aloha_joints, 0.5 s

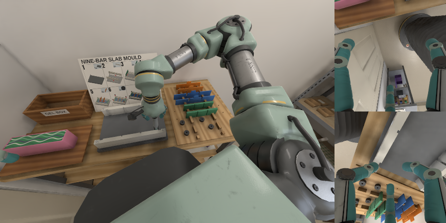R joints 107 34 -105 131 -115 93 -95, 377 -126 125, 7 -2 -100, 95 -29 7, 55, tips 0 -35 147, 31 18 147, -31 18 147. L joints 129 65 -93 128 -105 133 -72, 315 302 299, 0 0 -100, 0 -100 0, 142, tips 0 82 147, 71 -41 147, -71 -41 147. Torso joints 362. Base. Head -28 50. Camera 93 -36 542, 56 -30 -77, -47 -88 0
[2.251, 1.133, -1.621, 2.226, -1.837, 2.314, -1.257, 1.00, 0.000, 0.082, 0.147, 0.071, -0.041, 0.147, -0.071, -0.041, 0.147, 1.869, 0.589, -1.837, 2.288, -2.004, 1.626, -1.663, 0.39, 0.000, -0.035, 0.147, 0.031, 0.018, 0.147, -0.031, 0.018, 0.147, 0.362, 0.000, 0.000, 0.000, -0.494, 0.876]

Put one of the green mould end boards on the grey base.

[2.251, 1.133, -1.622, 2.225, -1.838, 2.314, -1.258, 1.00, 0.000, 0.082, 0.147, 0.071, -0.041, 0.147, -0.071, -0.041, 0.147, 1.982, 1.027, -1.987, 2.319, -1.993, 1.661, -2.091, 0.38, 0.000, -0.035, 0.147, 0.030, 0.017, 0.147, -0.030, 0.017, 0.147, 0.362, 0.000, 0.000, 0.000, -0.493, 0.876]
